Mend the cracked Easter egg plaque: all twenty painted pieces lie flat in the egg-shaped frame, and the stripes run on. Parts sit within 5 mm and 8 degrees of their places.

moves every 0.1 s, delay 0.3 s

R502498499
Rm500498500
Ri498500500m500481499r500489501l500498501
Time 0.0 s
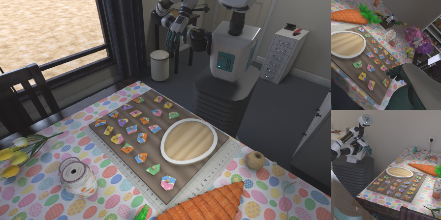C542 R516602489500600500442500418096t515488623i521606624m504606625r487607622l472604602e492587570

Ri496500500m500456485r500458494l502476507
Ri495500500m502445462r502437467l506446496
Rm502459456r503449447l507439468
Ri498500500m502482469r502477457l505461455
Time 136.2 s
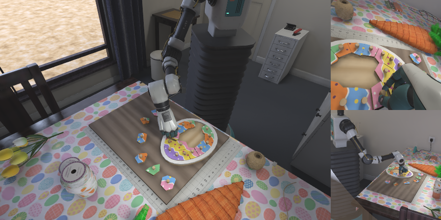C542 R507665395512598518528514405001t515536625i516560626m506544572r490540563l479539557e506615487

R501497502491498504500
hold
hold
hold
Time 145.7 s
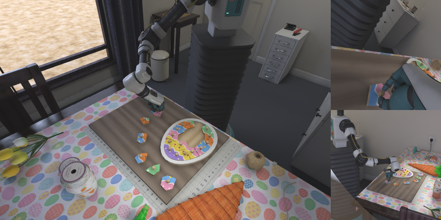C542 R487669437500600500600500508004t515533624i516560625m506543574r490540566l479539560e478601507

Rm500500497r500500498l500500498
Rt500504499i500495499r500500497
R501499501m500500497l500501498
Rm500500497r500501498l500501498
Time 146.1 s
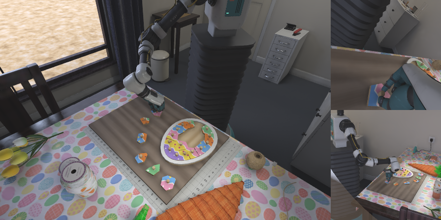C542 R487669437500600500600500508002t515534624i516558626m506543574r490540566l479539559e478601507

Rr500501498
R500499501
hold
hold
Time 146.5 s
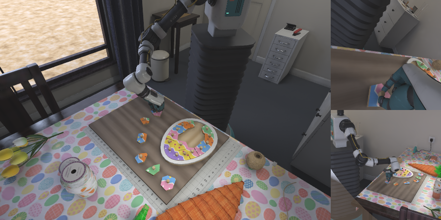C542 R487669437500600500600500508002t515534624i516557626m507544570r490540563l478540557e478601507

hold
R501490501
R502480499500501500500
R507470492499508500500
R513468484500516500500
R520473475500524500500
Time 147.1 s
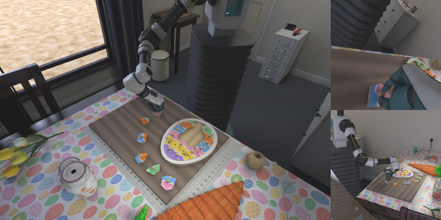C542 R487668438500600501600500508002t515534624i516557626m507544569r490541562l478540556e477601507

R526481468500531500500
R529490465500535500500
R529496464500536500500
R529499463499535500500
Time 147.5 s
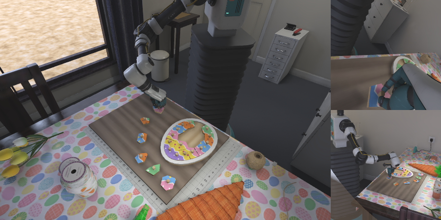C542 R490657432500600500599500489002t515534624i516557626m507544569r490541562l478540556e472594509

R529499463499535500500
R529498463499536500500
R529499463499536501500
R528501464499535501500
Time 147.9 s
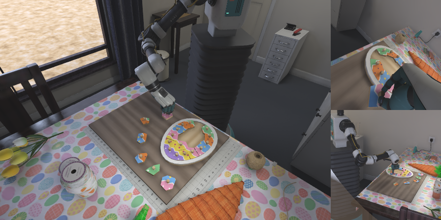C542 R501655418500600501583500445002t515534624i516557626m507544569r490541562l478540556e479603508

R526504467500533501500
R522510472500528501500
R518515478500522501500
R511518487500513501500
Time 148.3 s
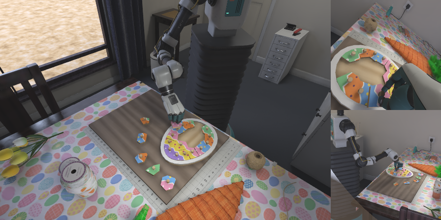C542 R512655403501600500548500412002t515534624i516557626m507544569r490541562l478540556e500618502

R506517495500506501500
R502511500500502501500
hold
hold
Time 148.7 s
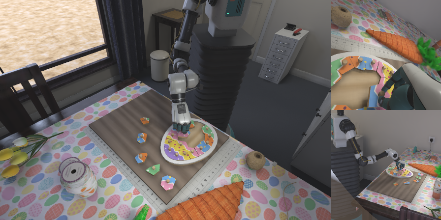C542 R519661393501600500518500402002t515534624i516557626m507544569r490541562l478540556e519623495

hold
R500499501498501500500
R500500501497502499500
R500501501
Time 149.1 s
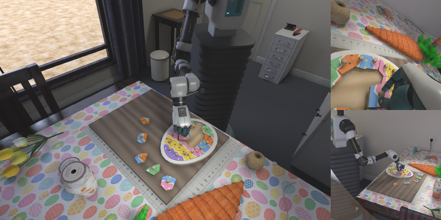C542 R519664393500600500516500401002t515534624i516557626m507544569r490541562l478540556e520624495

R500503501
R500503501
R500502500
R499500500
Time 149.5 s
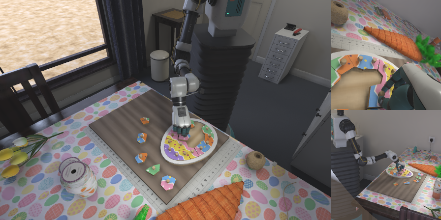C542 R519664393501600498515498401002t515534624i516557626m507544569r490541562l478540556e520624497

R498500500t501503499i500497499
R499501501t500501500i500499500
R500501501t500499500i500501500
Rt500497500i500503500
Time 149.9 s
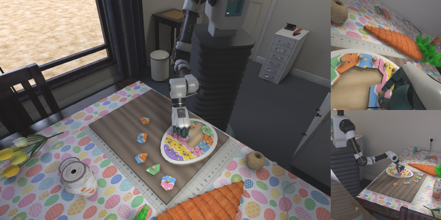C542 R518666393501600498515498401002t515534624i516557626m507544569r490541562l478540556e520624497

Rt500495500i499505500
Rt500494500i499508500m500500502r500500502l500500501
Rt500497500i499506500l501499502
Rm500499503r500500502l501499503
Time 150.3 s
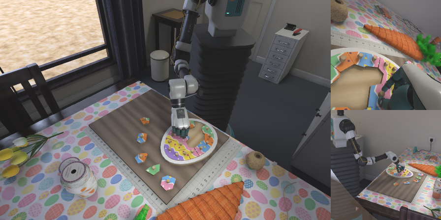C542 R518667393501600498515498401005t515532624i516559626m507544569r490541562l478540556e520624497

Rt500501500m500500502r500500502
R501494500m500500502r500500502
R501486500l500500501
R494479500500502500500m499500501r500499501
R481477501500507500500
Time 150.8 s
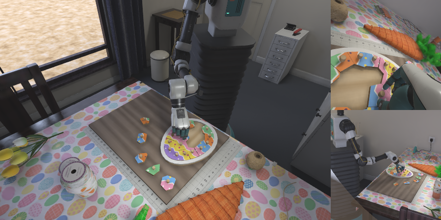C542 R518667393501600498515498401012t515528624i515565626m507543572r490541564l479539559e520624497

R465480502500512500500
R453487502501517500500m500500501
R445493502501519500500
R443497502501520501500
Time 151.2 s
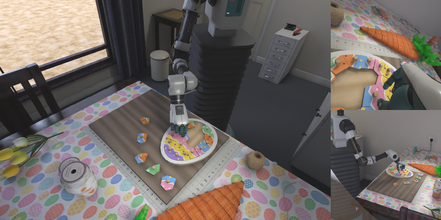C542 R515660393501600498511498401011t515528624i515566626m506543574r490540566l478539560e516623496

R443498501501520501500
R446500501501520501500
R453503501501517500500
R462508502500514500500
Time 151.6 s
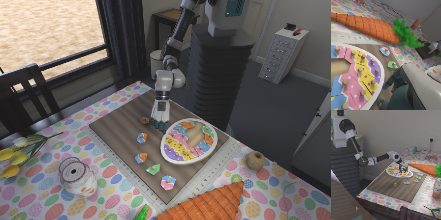C542 R494657393501600499486499401011t515528624i515566626m506543574r490540566l478539560e504619498

R473511501500510501500
R484513501500506501500
R494510500500503501500
R499505501
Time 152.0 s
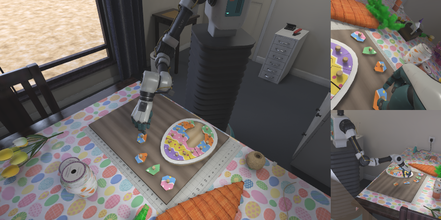C542 R474659394501600500463500407011t515528624i515566626m506543574r490540566l478539560e497614496

hold
hold
hold
R501503501
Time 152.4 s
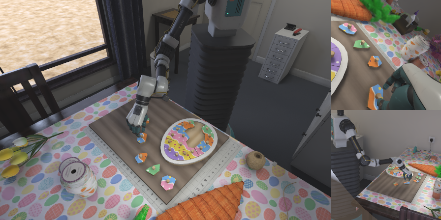C542 R470664394500600500457500410011t515528624i515566626m506543574r490540566l478539560e498614495

R500507502t500501500i500497499
R500509502t501504499i501494498m500500498r500500499l500500499
R500508501t500505500i501494500m500501500r500501500l501500500
R501506500i500497500
R501504501i500498501m500500501r500500501
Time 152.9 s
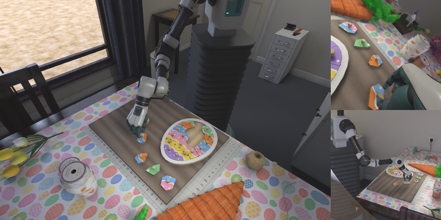C542 R470665394500600500457500410011t515528624i515565626m506543574r490540566l478539560e498615495

Rt500504500i500496500
Rt500504500
Rt500505500i500499500
Rt500503499i501495499m500500499r500500499l500500499
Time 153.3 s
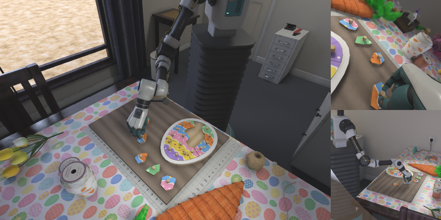C542 R470669394500600500457500410004t515533624i516560625m506544574r490541566l479539560e499615495

Rm500500497r500500497l500500498
R501494500i501495498
R501486500m500500497r500500497l500500498
R506476501500498500500
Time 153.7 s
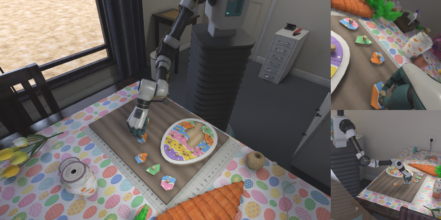C542 R470669395500600500457500410001t515535625i516559626m506543574r490540566l479539559e499615495

R516469502500496500500
R531469504500492500500t501504499i500498500m500500499r500501499l500501499
R546476505500487500500
R556486506500484500500
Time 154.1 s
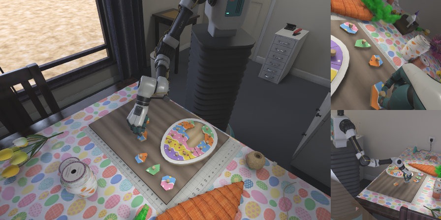C542 R471663394500600500459500409002t515534625i516558625m506544570r490540563l479539557e498615496

R561493505500483499500
R563497505500483499500
R562499506500483500500
R560500506501483500500
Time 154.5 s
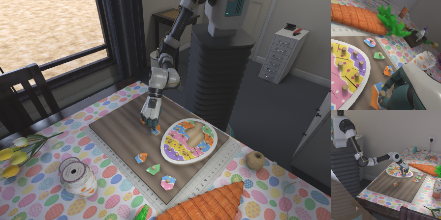C542 R489655396499600500475499403002t515534624i516559626m506544570r490541562l478540556e500617499

R558501506501483500500
R551505504500485499500
R540511504500489499500
R527516503500492500500
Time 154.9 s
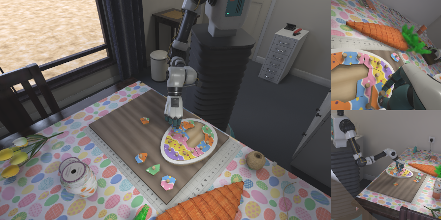C542 R514655398500600500499500400002t515534624i516559626m506544570r490541562l478540556e514624500

R515517502500496500500
R505512501
R501506501
hold
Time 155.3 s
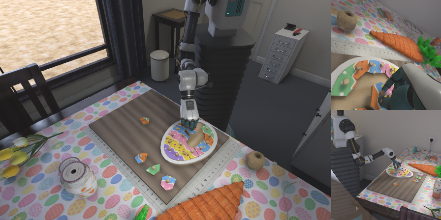C542 R528661399500600500514500401002t515534624i516559626m506544570r490541562l478540556e527627500

hold
hold
R501499501498500499500
R501501502496500499500
R500503503
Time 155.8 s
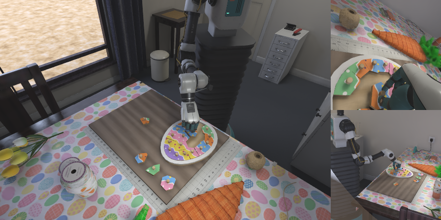C542 R528663399500600500514500401002t515534624i516559626m506544570r490541562l478540556e528627501

R500504502
R500503500
R500502500
R499500501
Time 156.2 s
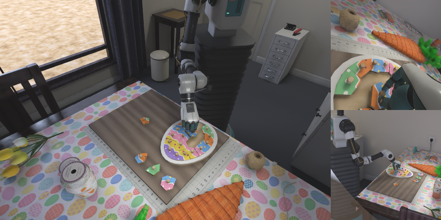C542 R529665399501600497514497401002t515534624i516559626m506544570r490541562l478540556e528628503

R498500502t500502499
R499501502t500501500i500499500
R500501501t500499500i500501500
R501501501t500497500i500503500
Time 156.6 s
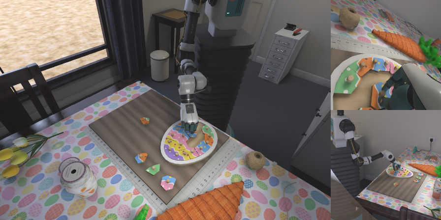C542 R528666399501600497514497401002t515534624i516559626m506544570r490541562l478540556e528628503

Rt500495500i499505500
Rt500494500i499507500m500500502r500500502l500500501
Rt500497500i499505500l500500502
Ri500502499m500500502r500500502
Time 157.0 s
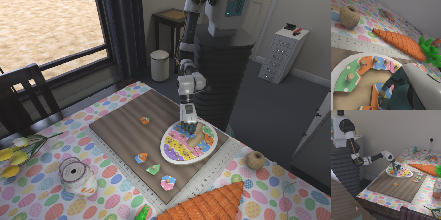C542 R528667400501600497514497401005t515532624i516560626m506544570r490541562l478540556e527628504

Rm500500502r500500502l500500502
R501493500m500500502
R501485500m500500502r500500502
R493478503500504500500r500499501l501499501
R481477508500509500500
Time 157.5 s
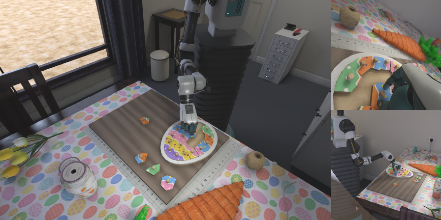C542 R528667400501600497514497401011t515528624i515565625m506544572r490541564l478540558e527628504

R467481515500516500500
R456487519501521501500
R449493521501524500500
R446496522501526500500
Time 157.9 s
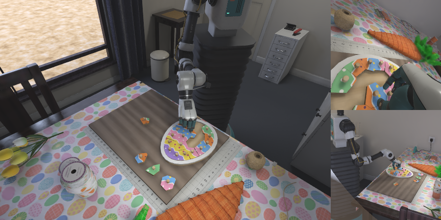C542 R525660401501600497508497400011t515528624i515565625m506544574r490540566l479539560e524627505

R447499522501526500500
R448499521501526500500
R448499521502525500500
R449499521502524500500
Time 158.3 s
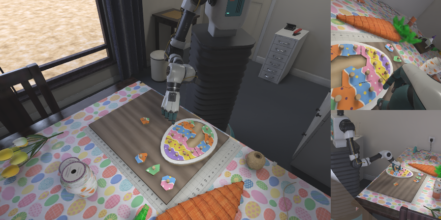C542 R505657409500600498477498403011t515528624i515565625m506544574r490540566l479539560e509624513

R455503519501522500500
R464509515500518500500
R475513510501513500500
R485514506501508500500
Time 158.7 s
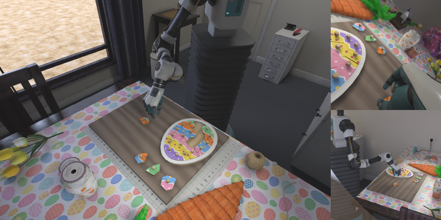C542 R484657418500600499445500416011t515528624i515565625m506544574r490540566l479539560e492616519

R494510503
R499505501500501501500
hold
R501499500
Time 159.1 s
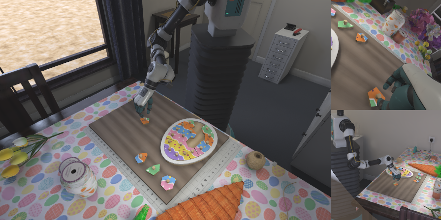C542 R472662423501600500430501429011t515528624i515565625m506544574r490540566l479539560e487612522

hold
hold
hold
R500503501
R500508501t500502500i500497500
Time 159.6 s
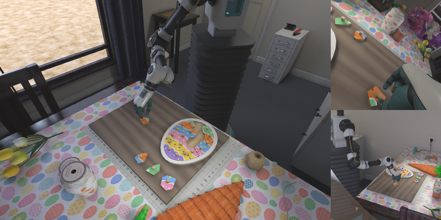C542 R472664423500600500429500429011t515528624i515565625m506544574r490540566l479539560e488613522

R500511501t500504499m500500499r500500499l500500499
R501509500t500505500m499500500r500501500l500501500
R501506500t500504500i500496500l500500501
R501504500m500500501r500500501l500500501
Rt500504500i500496500
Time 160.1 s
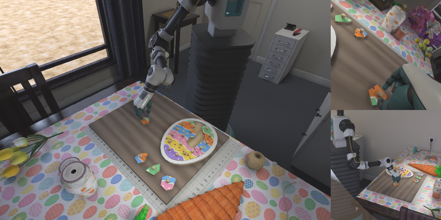C542 R471667423500600500429500429009t515530624i515563625m506544574r490540566l479539559e490614522

Rt500504500i501496500
Rt500502500i500498500
Rt500502499i500497499m500500499r500500499l500500499
Rm500500497r500500497l500500497
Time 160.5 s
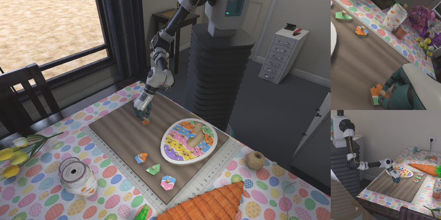C542 R471669423500600500429500429003t515534624i516560625m506544574r490540566l479539560e491615522

R501494500t500505499i501495499
R501485500m500500497r500500497
R507474504500501500500m500500497r500501498l501501498
R517467512500503500500
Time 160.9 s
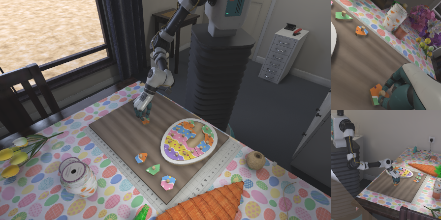C542 R471669423500600500429500429002t515534624i516559625m506544573r490540565l478539558e491615522

R530470522500505500500
R542478530500507500500
R545488533500508500500
R542494530501507500500
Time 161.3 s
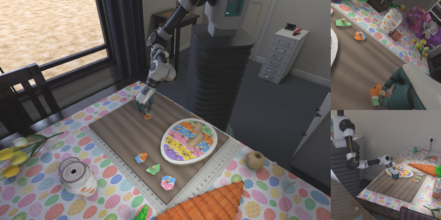C542 R475659426500600500427500431001t515535625i516559626m506544570r490541562l479540556e487612524

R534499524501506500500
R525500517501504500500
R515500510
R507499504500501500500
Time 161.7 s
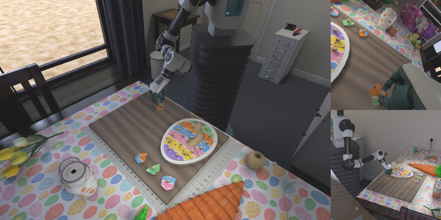C542 R492655438500600500421500439001t515535625i516559626m506544569r490541562l479540556e499619532

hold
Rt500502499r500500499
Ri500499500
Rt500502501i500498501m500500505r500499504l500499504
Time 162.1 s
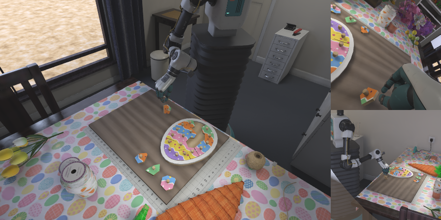C542 R497655442500600500419500441000t515539624i517555625m506544569r490541562l479540556e510624535

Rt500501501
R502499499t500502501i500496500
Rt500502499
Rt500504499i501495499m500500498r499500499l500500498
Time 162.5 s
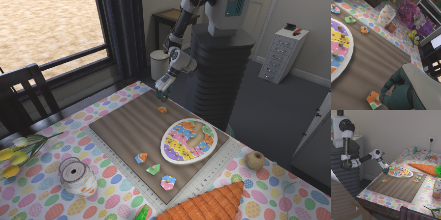C542 R497655442500600500419500441000t515540624i516554626m506544572r491540564l479539558e510624535

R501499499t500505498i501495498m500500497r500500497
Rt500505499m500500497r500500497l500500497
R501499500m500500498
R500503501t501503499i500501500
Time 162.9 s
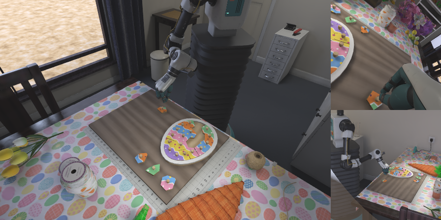C542 R497655442500600500419500441000t515540624i517552626m506544573r490540565l479539559e510624535

R497508503t500496499i499509501m500500502r500500502l500500502
R494513504500501500500t500490499i498517501m500500503
R492516506500502500500t500490500i498513500m500500503
R494515505t500493500i499510499m500500502r500500502l500500502
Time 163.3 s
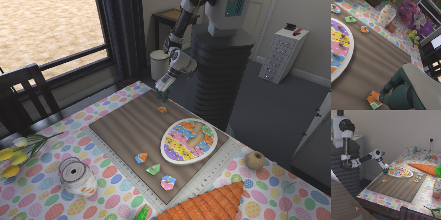C542 R497656442500600500419500441000t515538625i517550625m506544571r490540563l479539557e510624535

R497512502
R500507501
R501502500
hold
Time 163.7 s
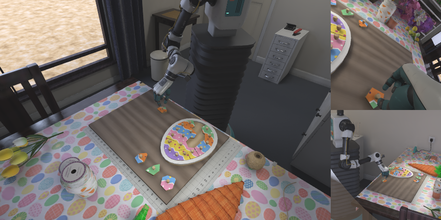C542 R494662444500600500418500443010t515529624i515564626m506544574r490540566l478539559e508623538

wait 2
R500504500
R500508501t500501500i500498499
R500511501t500504500i500495499m500500498r500501498l501500498
R501509500t500505500i500495500m499500500r500501500l501500500
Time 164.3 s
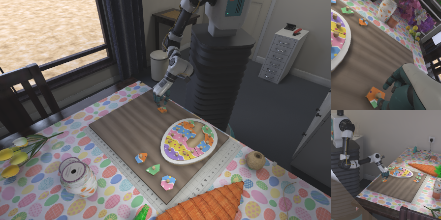C542 R494664444500600500418500443011t515529624i515565626m506544574r490540566l478539560e508623539

R501507500
R501504500t500504500i500496500m500500501r500500501
Rt500504500i501495500
Rt500504500i501495500
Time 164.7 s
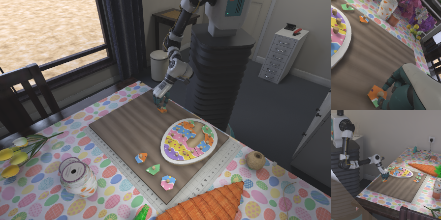C542 R493668444500600500418500443006t515532624i515561625m506544573r490540565l479539559e509623540

Rt500502499i500497499m500500499r500500499l500500499
Rt500502499m500500498r500500498l500500498
R501500499m500500497r500500497l500500497
R501495499t501505499i501497499m500500497
